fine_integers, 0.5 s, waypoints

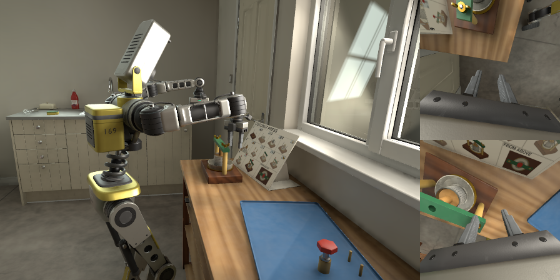R 525 -108 201, 0 0 -100, 25 -97 0, 50. L 549 267 281, 0 0 -100, -89 46 -1, 36. Base. Camera -328 -1094 546, 56 79 -24, 82 -57 3
52528,-10776,20085,-31154,-4008,61,5017,54881,26653,28116,-16264,26858,-91,3641,0,0,0

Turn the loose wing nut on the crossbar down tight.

47810,-9158,20066,-31253,-3213,90,4985,54866,26577,28138,-16257,26852,-83,3640,-1,-2,1
